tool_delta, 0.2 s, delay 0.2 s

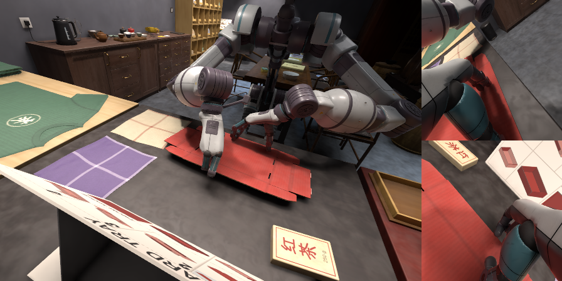R 43 412 471, 2 98 18, -10 18 -98, 27, tips 24 25 133, 25 91 135, 9 55 93. L 212 431 649, -4 100 0, 90 3 -43, 119, tips 22 13 151, 30 -128 154, 6 -130 155. Base. Camera 1271, 5 56 83, 100 -10 0

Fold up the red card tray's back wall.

R502493484500500499496t500500500i501491498m500500501 L501501513498501500488t498495501i500499500m500502501 B500500500
